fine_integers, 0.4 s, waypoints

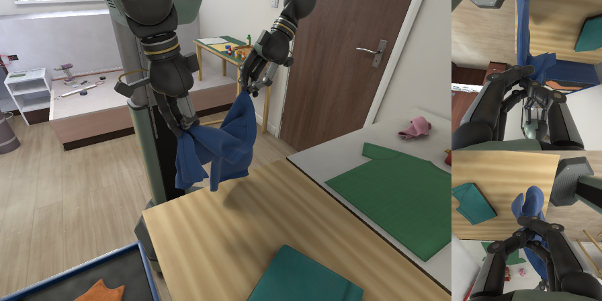R 507 -166 337, 1 17 -99, -100 1 -1, 0, tips 0 2 141, 23 -6 142, 0 18 149, -23 -4 142. L 464 50 348, -4 -58 -82, 100 -6 -1, 0, tips 0 -2 140, 23 3 141, 0 -17 149, -23 3 142. Base. Camera 910 -364 594, -65 48 -59, 60 80 0
50680,-16569,33687,-21177,21367,1690,0,0,185,14052,2303,-582,14158,0,1765,14938,-2303,-356,14186,46430,4957,34791,19344,18234,-6237,0,0,-176,14044,2303,293,14146,0,-1673,14899,-2303,274,14178,0,0,0

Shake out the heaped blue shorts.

50336,-16657,30392,-20760,20944,2401,0,0,1306,13369,2303,-503,14163,0,-383,14088,-2303,-368,14188,46896,5875,38937,20115,19836,-4009,0,0,-1263,13391,2303,311,14133,0,443,14084,-2303,266,14217,2,-23,0
